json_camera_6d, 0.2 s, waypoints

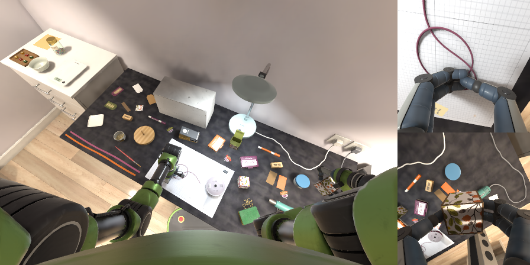R 521 220 732, 3 45 89, 47 78 -41, 50, tips 0 -34 133, 12 34 134, -12 34 134. L -148 241 1021, 4 40 92, -45 83 -34, 0, tips 0 3 128, 12 -2 131, -12 -2 131. Base. Head 0 62. Camera 1015, 0 -47 -88
{"right": {"position": [0.521, 0.220, 0.732], "rotation": [0.884, -0.427, 0.190, 0.466, 0.782, -0.413], "gripper": 0.050, "thumb": [0.000, -0.034, 0.133], "index": [0.012, 0.034, 0.134], "middle": [-0.012, 0.034, 0.134]}, "left": {"position": [-0.148, 0.241, 1.021], "rotation": [0.893, 0.398, -0.208, -0.448, 0.826, -0.341], "gripper": 0.000, "thumb": [0.000, 0.003, 0.128], "index": [0.012, -0.002, 0.131], "middle": [-0.012, -0.002, 0.131]}, "base": [0.000, 0.000, 0.000], "head": [-0.001, 1.081]}

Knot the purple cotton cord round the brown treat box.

{"right": {"position": [0.416, 0.208, 0.780], "rotation": [0.802, -0.479, 0.357, 0.595, 0.696, -0.402], "gripper": 0.035, "thumb": [0.000, -0.031, 0.132], "index": [0.012, 0.030, 0.134], "middle": [-0.012, 0.030, 0.133]}, "left": {"position": [-0.135, 0.221, 0.977], "rotation": [0.792, 0.406, -0.456, -0.553, 0.793, -0.254], "gripper": 0.000, "thumb": [0.000, -0.005, 0.123], "index": [0.012, 0.006, 0.126], "middle": [-0.012, 0.005, 0.126]}, "base": [0.000, 0.000, 0.000], "head": [0.000, 1.080]}
